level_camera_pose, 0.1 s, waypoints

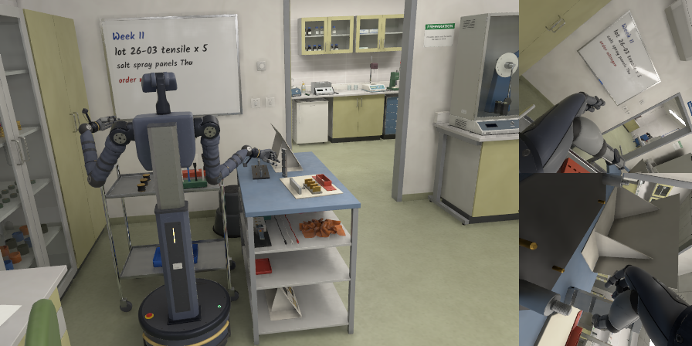R 85 718 2414, 85 46 -27, 30 0 95, 37, tips 15 11 124, 15 82 125, 6 43 74, -10 40 66, -22 40 59. L -896 381 2373, 86 -8 50, 50 -4 -87, 96, tips 15 12 123, 21 -106 124, 4 -106 125, -13 -107 122, -28 -104 102. Base. Camera 1661, -1 31 95, 100 4 0
R521680854585546473530500595037t500500500i500500500m500500500r500500500l500500500 L276595843586492550550496413096t500500500i500500500m500500500r500500500l500500500 B500500500

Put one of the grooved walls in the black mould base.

R522679858575547453554500584037t500499500i500501500m500500498 L276596843
